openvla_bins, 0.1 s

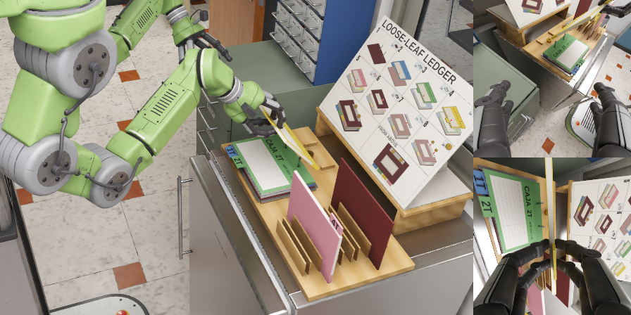R 84 -80 1337, 61 41 68, 70 -67 -23, 1, tips 19 -9 146, 18 9 146, -18 9 145, -18 -8 146. L -76 -247 1579, 52 85 11, -54 42 -73, 126, tips 18 74 147, 18 -74 147, -18 -74 147, -18 74 147. Base. Camera 1015, 5 -76 -65

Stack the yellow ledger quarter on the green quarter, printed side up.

123 131 132 133 138 117 0 128 128 128 128 128 128 128 128 128 128 128 128 128 128 128 128 128 128 255 128 128 128 128 128 128 128 128 128 128 128 128 128 128 128
